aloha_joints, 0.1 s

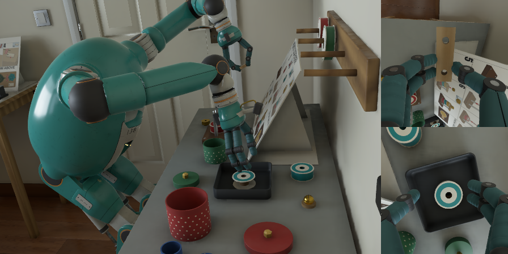R joints 111 84 -71 106 -98 82 -32, 582 -305 836, 29 -9 -95, -15 -99 5, 72, tips 0 -46 145, 12 42 146, -12 42 146. L joints 140 90 -85 126 -85 82 71, 495 224 941, 38 -2 -92, 92 7 38, 18, tips 0 18 144, 12 -17 145, -12 -17 146. Torso joints 314. Base. Camera 735 -1157 1287, -30 88 -38, 95 27 -12
[2.444, 1.569, -1.477, 2.200, -1.484, 1.432, 1.241, 0.14, 0.000, 0.018, 0.144, 0.012, -0.017, 0.145, -0.012, -0.017, 0.146, 1.933, 1.461, -1.247, 1.854, -1.705, 1.433, -0.559, 0.57, 0.000, -0.046, 0.145, 0.012, 0.042, 0.146, -0.012, 0.042, 0.146, 0.314, 0.000, 0.000, 0.000]

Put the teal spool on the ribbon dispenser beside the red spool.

[2.445, 1.570, -1.477, 2.200, -1.483, 1.432, 1.240, 0.03, 0.000, -0.001, 0.136, 0.012, -0.002, 0.139, -0.012, -0.003, 0.141, 1.970, 1.439, -1.263, 1.772, -1.672, 1.360, -0.779, 0.56, 0.000, -0.044, 0.145, 0.012, 0.044, 0.146, -0.012, 0.043, 0.147, 0.314, 0.000, 0.000, 0.000]
